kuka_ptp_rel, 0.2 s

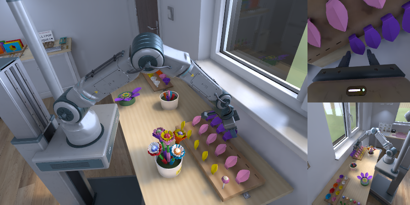R joints 12 52 18 88 -25 19 25, 726 26 53, 40 9 -91, 7 99 13, 50. Torso joints 520. Base. Camera 410 -601 704, -4 81 -59, 100 -1 -9

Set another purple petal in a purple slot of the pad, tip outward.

PTP_REL {A1 -0.01, A2 0.17, A3 -0.04, A4 -0.10, A5 -0.01, A6 -0.06, A7 -0.03}
